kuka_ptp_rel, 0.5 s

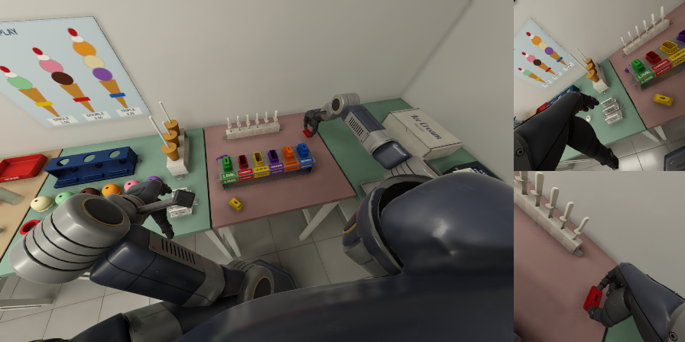R joints 66 66 -75 64 66 -55 -6, 587 -472 875, 0 0 -100, 100 -2 0, 18, tips 15 22 124, 15 67 125, 6 44 71, -10 40 63, -21 40 57. L joints -77 50 49 142 -60 -115 -28, 327 117 1025, 0 0 -100, -100 0 0, 96, tips 15 12 123, 21 -106 124, 4 -106 125, -13 -107 122, -28 -104 102. Torso joints 570. Base. Camera 101 -29 1421, 54 -20 -82, -36 -93 0

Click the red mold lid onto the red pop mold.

R: PTP_REL {A1 0.53, A2 1.33, A3 -3.68, A4 26.97, A5 -12.77, A6 -11.44, A7 31.31}
R: GRIP(3.6)
R: SET_thumb({thumb_x 0.0, thumb_y 1.1, thumb_z 0.5})
R: SET_middle({middle_x 0.1, middle_y 0.1, middle_z -4.3})
R: SET_ring({ring_x 0.2, ring_y 0.8, ring_z -4.0})
R: SET_little({little_x -0.7, little_y 0.6, little_z -2.4})
L: PTP_REL {A1 -0.12, A2 -0.15, A3 0.15, A4 -0.11, A5 0.18, A6 0.13, A7 0.23}
